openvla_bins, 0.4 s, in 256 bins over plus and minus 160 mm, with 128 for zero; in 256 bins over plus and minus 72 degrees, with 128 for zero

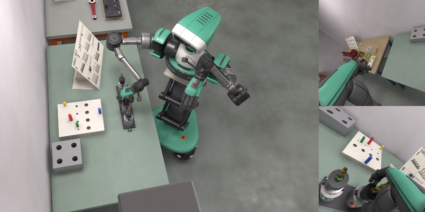R -220 -30 1995, -8 52 85, -100 -3 -7, 53, tips 15 13 124, 24 80 125, 6 80 125, -10 40 65, -22 40 57. L 145 -38 1558, -8 52 85, 47 -73 49, 96, tips 15 12 123, 21 -106 124, 4 -106 125, -13 -107 122, -28 -104 102. Base. Camera 1834, 8 -52 -85

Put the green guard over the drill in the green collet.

129 118 112 128 128 128 138 128 128 128 128 128 128 128 128 128 128 128 128 128 128 129 128 128 128 128 128 128 255 128 128 128 128 128 128 128 128 128 128 128 128 128 128 128 128 128 128
